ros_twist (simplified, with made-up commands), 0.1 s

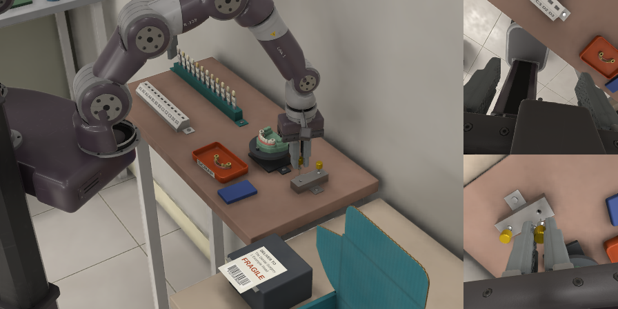R 368 -481 79, 0 0 -100, -68 73 0, 14. L 409 -62 254, 0 0 -100, 0 -100 0, 94. Base. Camera -865 -1059 1061, 69 43 -58, 50 -86 -4

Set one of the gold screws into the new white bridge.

right_twist: {linear: {x: 0.055, y: 0.107, z: 0.126}, angular: {x: -0.01, y: -0.01, z: 1.70}}
right_gripper: {position: 0.000}
left_twist: {linear: {x: 0.000, y: 0.000, z: 0.000}, angular: {x: 0.00, y: 0.00, z: 0.00}}
left_gripper: {position: 0.094}
cmd_vel: {linear: {x: 0.000, y: 0.000}, angular: {z: 0.00}}
